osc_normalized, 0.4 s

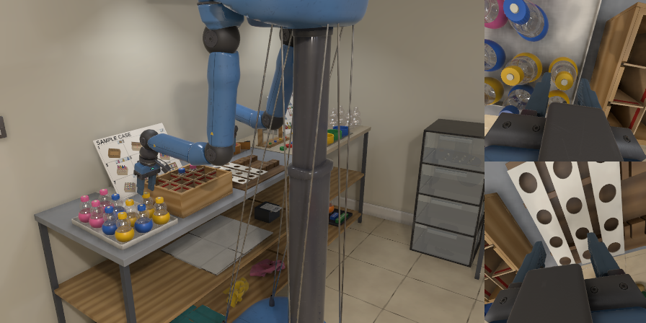R 505 -292 151, 0 0 -100, -17 -98 0, 68. L 484 245 132, 26 0 -97, 0 -100 0, 44. Base. Camera -754 1197 740, 58 -75 -32, -79 -61 -3

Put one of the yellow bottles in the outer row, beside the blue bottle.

[0.000, 0.000, 0.000, 0.000, 0.000, 0.000, -0.44, 0.002, 0.002, -0.101, 0.007, 0.007, 0.000, 0.06, 0.000, 0.000, 0.000]
